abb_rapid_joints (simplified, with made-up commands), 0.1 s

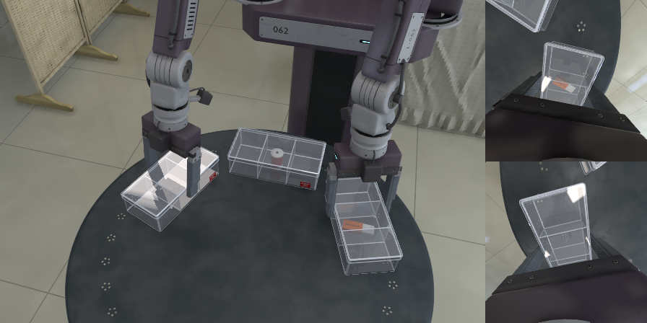R joints 9 54 99 -5 19 16, 490 -266 763, 15 -5 -99, 34 94 0, 100. L joints -13 51 105 -18 16 50, 464 117 763, 15 6 -99, -34 94 0, 100. Torso joints 621. Camera 1084 60 1511, -66 -19 -73, -27 96 -1
T_ROB_R: MoveAbsJ [9.3,53.8,98.7,-5.3,18.7,15.6], v10, fine, tool0;
T_ROB_R: g_MoveTo 99.6;
T_ROB_L: MoveAbsJ [-13.1,51.5,105.4,-18.3,16.2,50.0], v10, fine, tool0;
T_ROB_L: g_MoveTo 99.6;
Set_torso [620.8];

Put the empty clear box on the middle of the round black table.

T_ROB_R: MoveAbsJ [9.3,52.4,99.3,-5.0,19.6,15.3], v60, fine, tool0;
T_ROB_R: g_MoveTo 95.6;
T_ROB_L: MoveAbsJ [-13.1,51.5,105.4,-18.4,16.3,50.3], v10, fine, tool0;
T_ROB_L: g_MoveTo 95.7;
